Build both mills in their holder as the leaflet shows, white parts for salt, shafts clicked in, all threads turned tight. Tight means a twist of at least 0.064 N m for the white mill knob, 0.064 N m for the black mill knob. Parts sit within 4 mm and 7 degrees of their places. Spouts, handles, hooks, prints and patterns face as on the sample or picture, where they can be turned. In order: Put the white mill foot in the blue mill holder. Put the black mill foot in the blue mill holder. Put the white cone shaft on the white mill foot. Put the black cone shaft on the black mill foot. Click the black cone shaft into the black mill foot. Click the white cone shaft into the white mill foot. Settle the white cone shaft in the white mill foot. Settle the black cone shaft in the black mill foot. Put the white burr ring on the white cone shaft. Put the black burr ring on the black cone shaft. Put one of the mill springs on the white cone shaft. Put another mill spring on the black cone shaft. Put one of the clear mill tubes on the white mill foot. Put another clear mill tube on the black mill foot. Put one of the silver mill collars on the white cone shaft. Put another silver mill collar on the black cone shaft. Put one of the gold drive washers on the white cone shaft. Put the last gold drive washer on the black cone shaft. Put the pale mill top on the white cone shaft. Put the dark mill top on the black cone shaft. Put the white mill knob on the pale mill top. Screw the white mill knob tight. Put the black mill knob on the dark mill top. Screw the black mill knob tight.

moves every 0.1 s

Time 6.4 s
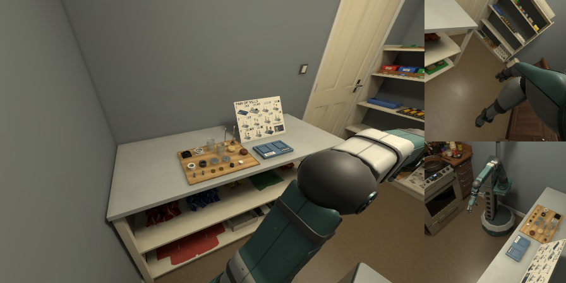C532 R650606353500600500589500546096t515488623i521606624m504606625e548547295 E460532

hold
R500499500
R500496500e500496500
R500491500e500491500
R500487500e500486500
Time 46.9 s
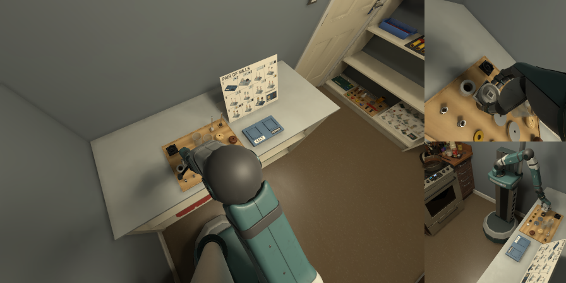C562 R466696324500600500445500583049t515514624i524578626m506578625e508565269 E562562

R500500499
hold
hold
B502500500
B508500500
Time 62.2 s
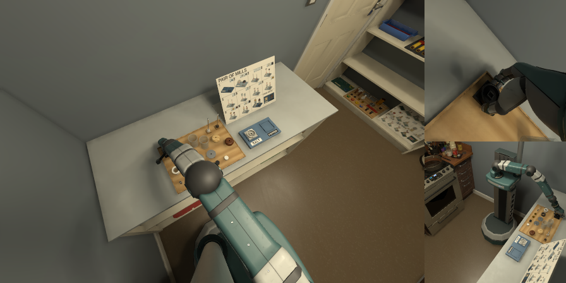C562 R432713347500600500437500578050t515513624i524578625m506578625e494601276 E562562

R501491499t501516498i499490499m500492499
R504484495
R509478487
R515477479
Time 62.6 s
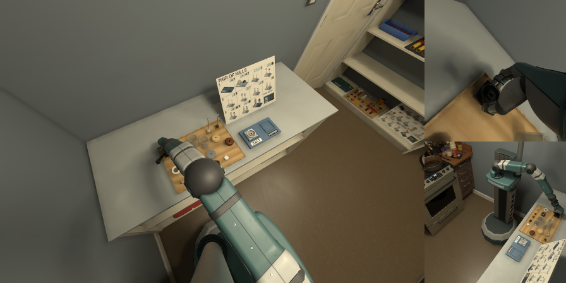C562 R434707344500600500437500578049t515513624i524577626m506578625e495593274 E562562

R520479473
R522482470
R522483469
R522483469
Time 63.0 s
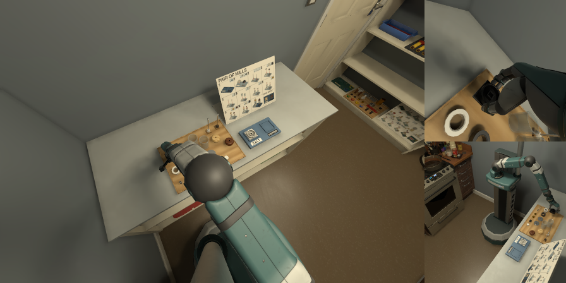C562 R443699333499600500437499578049t515513624i524577626m506578625e499577270 E562562

R522482470
R519484473
R515488479500499499500
R510493486
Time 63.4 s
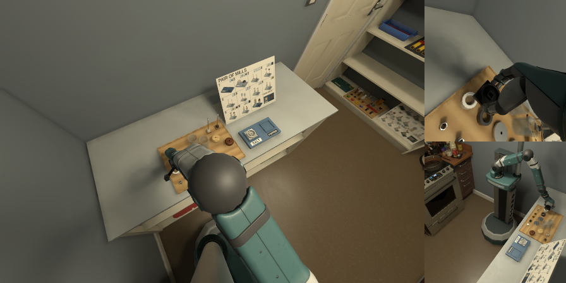C562 R451693322500600501437499577049t515513624i524577626m506578625e502566265 E562562

R505496492
R502498496
hold
hold
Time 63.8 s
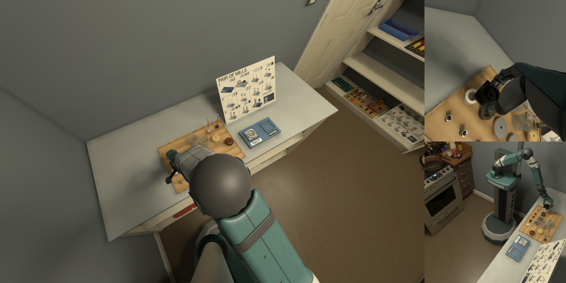C562 R453692319500600500436500577049t515513624i524577626m506578625e503564264 E562562

hold
B502500500
R500499500 B507500500
B514500500
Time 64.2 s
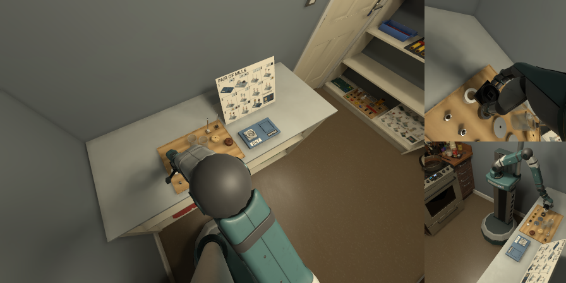C562 R453692320500600500436500577049t515513624i524577626m506578625e503564264 E562562

B522500500
B529500500
B536500501
B543500501
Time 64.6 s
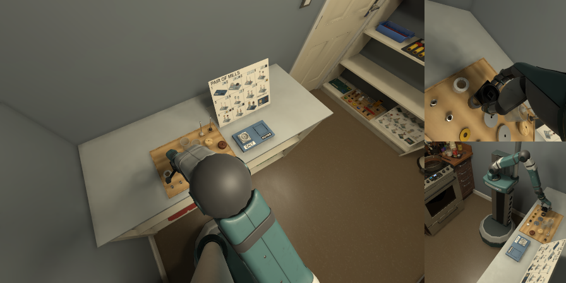C562 R453692320500600500436500577049t515513624i524577626m506578625e502564263 E562562

B549500501
B555500500
Rt502517498 B560500500
B564500501
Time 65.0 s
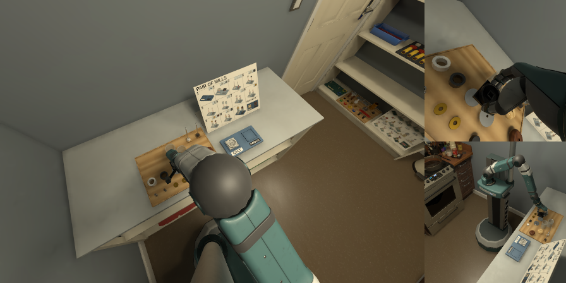C562 R453692320500600500436500577049t515513625i524577626m506578625e500564263 E562562

B567500501
B570500501
B573500501
B574500501
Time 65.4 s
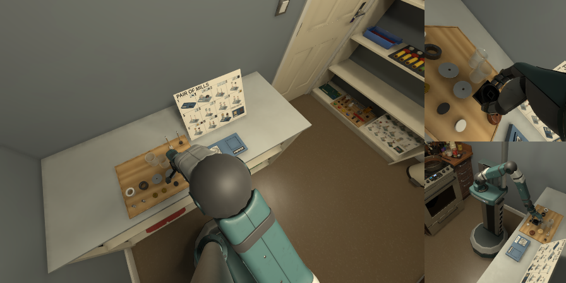C562 R453692320500600500436500577049t516513625i524577626m506578625e500564262 E562562

B574500501
B574500501
B572500501
B571500500
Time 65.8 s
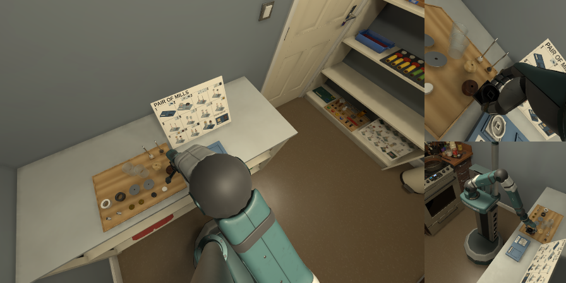C562 R453692320500600500436500577049t516513625i524577626m506578625e500564262 E562562

B568500500
B565500501
B561500501
B556500501
